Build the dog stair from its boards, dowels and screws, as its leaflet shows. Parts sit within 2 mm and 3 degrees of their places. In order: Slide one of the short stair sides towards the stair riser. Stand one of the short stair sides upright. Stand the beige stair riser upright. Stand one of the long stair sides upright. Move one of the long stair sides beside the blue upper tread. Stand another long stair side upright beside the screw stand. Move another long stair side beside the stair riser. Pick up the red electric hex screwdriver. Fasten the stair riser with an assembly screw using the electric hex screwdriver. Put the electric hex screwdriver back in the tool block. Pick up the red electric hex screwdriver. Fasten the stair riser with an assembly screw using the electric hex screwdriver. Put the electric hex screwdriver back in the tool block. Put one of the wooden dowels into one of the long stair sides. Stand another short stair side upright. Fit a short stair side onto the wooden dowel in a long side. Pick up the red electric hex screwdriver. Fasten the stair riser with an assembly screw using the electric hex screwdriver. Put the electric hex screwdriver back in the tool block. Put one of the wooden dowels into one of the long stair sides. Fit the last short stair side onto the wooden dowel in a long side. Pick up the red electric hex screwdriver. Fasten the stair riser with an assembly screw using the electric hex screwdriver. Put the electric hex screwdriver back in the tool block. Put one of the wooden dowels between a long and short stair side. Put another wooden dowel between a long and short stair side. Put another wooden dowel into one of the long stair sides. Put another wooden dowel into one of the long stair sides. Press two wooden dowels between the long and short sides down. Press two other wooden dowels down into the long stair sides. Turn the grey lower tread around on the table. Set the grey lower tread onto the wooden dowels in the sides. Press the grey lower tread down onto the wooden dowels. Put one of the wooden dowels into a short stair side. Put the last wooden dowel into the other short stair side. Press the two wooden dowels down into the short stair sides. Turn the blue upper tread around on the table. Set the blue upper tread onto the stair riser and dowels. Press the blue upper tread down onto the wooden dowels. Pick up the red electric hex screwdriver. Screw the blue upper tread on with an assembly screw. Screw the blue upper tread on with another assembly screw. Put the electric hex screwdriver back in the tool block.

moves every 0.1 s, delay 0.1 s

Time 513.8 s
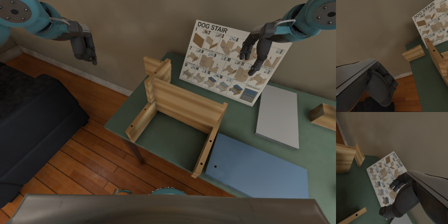C556 R566565340500600500501500600058t516510624i522584625m504583625e624545279 L447565341500600500499500400000t521456580i518452625m506457574e390547282

B499471475
B498464469
B498458464
B498453459
B498448454
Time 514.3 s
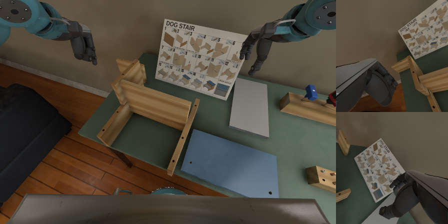C556 R566565340500600500501500600058t516510624i522584625m504583625e620545281 L447565341500600500499500400000t521456580i518452625m506457574e386547280

B497443450
B496439447
B496436444
B496433441
B495430439
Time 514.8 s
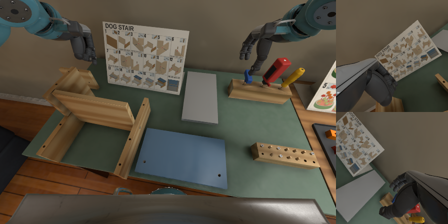C556 R566565340500600500501500600058t516510624i522584625m504583625e624545279 L447565341500600500499500400000t521456580i518452625m506457574e389547282

B495429438
B495429438
B495429438
B496430439
B496432440
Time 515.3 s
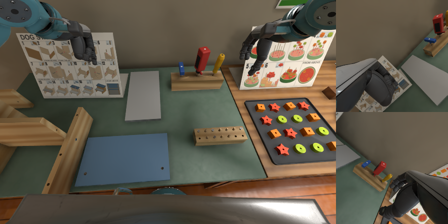C556 R566565340500600500501500600058t516510624i522584625m504583625e623545279 L446565341500600500499500400000t521456580i518452625m506457574e389547282

B496434442
B496437445
B496441448
B497446452
B498451457
